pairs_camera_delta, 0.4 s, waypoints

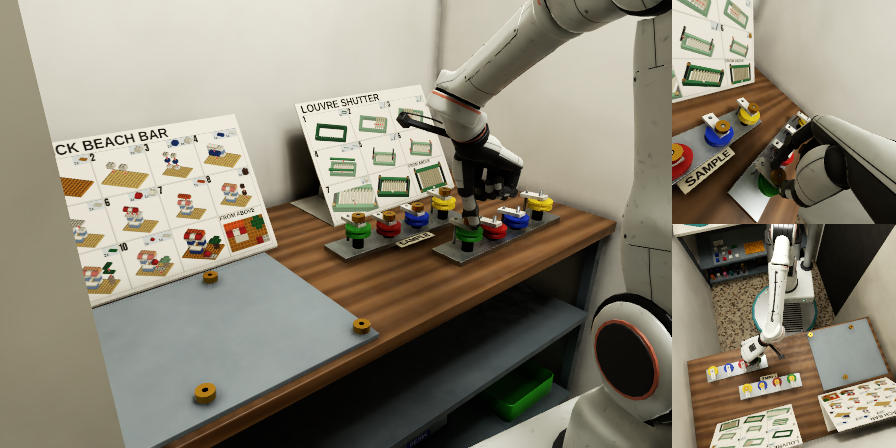R 274 -18 1049, 2 91 42, 66 -32 67, 0, tips 6 51 176, 38 78 178, 10 63 99, -14 59 88, -31 58 80. Base. Camera 1330, -1 -91 -41

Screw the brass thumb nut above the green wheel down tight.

position x=+0 y=+0 z=+0 rotation rx=+0.0 ry=+0.1 rz=-0.2 thumb thumb_x=+12 thumb_y=+5 thumb_z=-1 index index_x=-8 index_y=-6 index_z=-2 middle middle_x=+0 middle_y=+0 middle_z=-1 ring ring_x=+0 ring_y=+0 ring_z=-1 little little_x=+0 little_y=+0 little_z=+0 | base forward=+0 left=+0 turn_left=+0.0
